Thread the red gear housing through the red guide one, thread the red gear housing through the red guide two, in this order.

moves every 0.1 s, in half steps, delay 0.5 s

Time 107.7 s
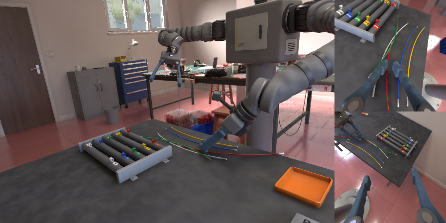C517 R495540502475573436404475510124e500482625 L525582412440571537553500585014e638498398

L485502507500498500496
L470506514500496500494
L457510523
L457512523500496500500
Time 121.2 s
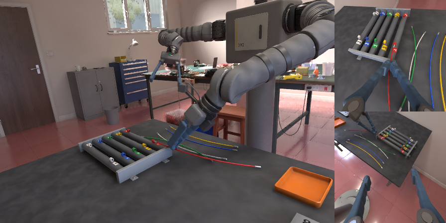C517 R495540502475573436404475510124e500482625 L497575404437573526559523577000e614498405

hold
hold
hold
hold
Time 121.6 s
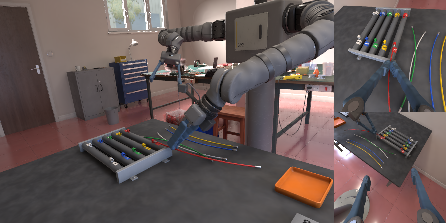C517 R495540502475573436404475510124e500482625 L497575404437573526559523577000e614498405

hold
hold
hold
hold
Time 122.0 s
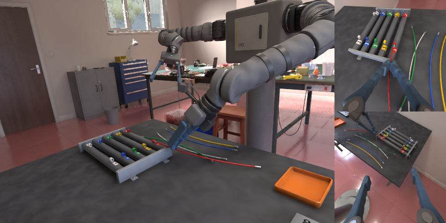C517 R495540502475573436404475510124e500482625 L497575404437573526559523577000e614498405

hold
L488494510500504500500
L474490522503508500500
L463490534503512500500
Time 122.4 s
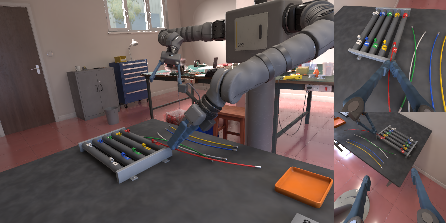C517 R495540502475573436404475510124e500482625 L497575404437573526559523577000e614498405

L460496536503514500500
L460498536503514500500
L460500536503514500500
L459500539502514499500
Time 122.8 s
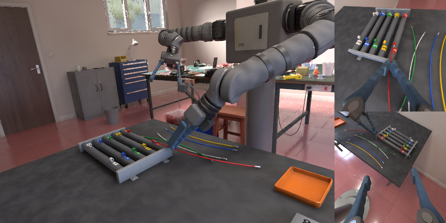C517 R495540502475573436404475510124e500482625 L495574406438573528561523576000e613498406

L464502538502512499500
L473500527500508500500
hold
L495500504
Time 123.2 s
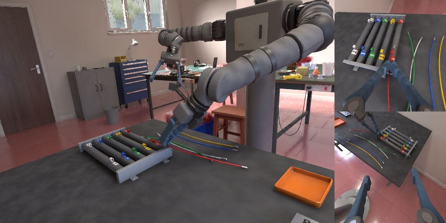C517 R495540502475573436404475510124e500482625 L489574411440573534567522571000e604501411

hold
hold
L500500500500500500518
hold
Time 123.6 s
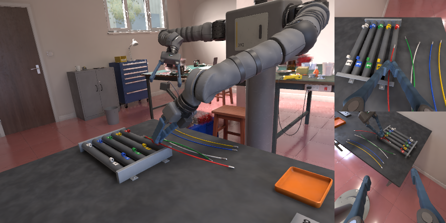C517 R495540502475573436404475510124e500482625 L484574416442573537571521568000e598502416

hold
hold
hold
hold
